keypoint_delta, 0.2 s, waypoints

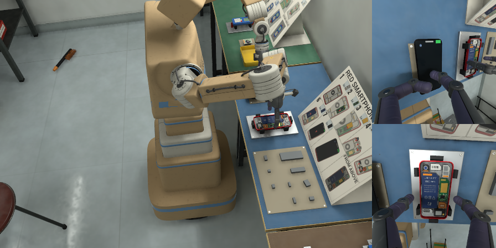R 260 1143 970, 0 100 0, 8 0 -100, 81, tips 0 -49 146, 0 48 147. L 247 1130 1161, 5 88 -47, 8 -47 -88, 0, tips 0 0 147, 0 -11 109. Base. Camera 1201, -7 77 64, 100 9 0

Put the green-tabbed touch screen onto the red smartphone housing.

R490500590500500505500500495t500499501i500500500 L490449599500502502500502502t500500499i500500500 B500501500
